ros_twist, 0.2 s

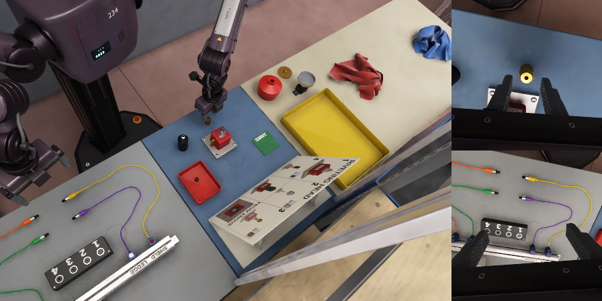R 328 -394 300, 0 0 -100, 0 100 0, 110. L 425 142 61, 0 0 -100, 17 99 0, 40. Base. Camera 745 -398 1061, -16 41 -90, 79 60 13

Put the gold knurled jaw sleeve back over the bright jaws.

right_twist: {linear: {x: 0.000, y: 0.000, z: 0.000}, angular: {x: 0.00, y: 0.00, z: 0.00}}
right_gripper: {position: 0.110}
left_twist: {linear: {x: -0.001, y: -0.002, z: -0.057}, angular: {x: 0.00, y: 0.00, z: 0.00}}
left_gripper: {position: 0.040}
cmd_vel: {linear: {x: 0.000, y: 0.000}, angular: {z: 0.00}}
